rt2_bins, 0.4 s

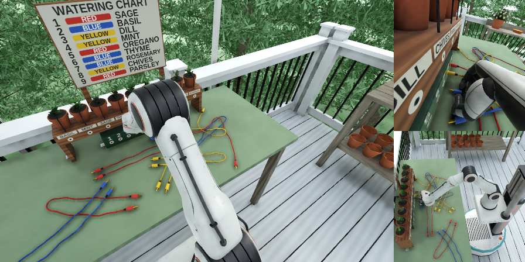R 721 -129 -2, 39 -6 -92, -16 -99 0, 9, tips 24 44 154, 25 89 156, 8 61 105, -14 57 94, -30 55 85. Base. Head -33 44. Camera 11 112 721, 61 -39 -69, -54 -84 0

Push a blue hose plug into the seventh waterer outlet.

0 128 128 128 128 128 128 254 128 131 128 129 124 128 128 128 128 128 128 128 128 128 128 128 128 128 128 128
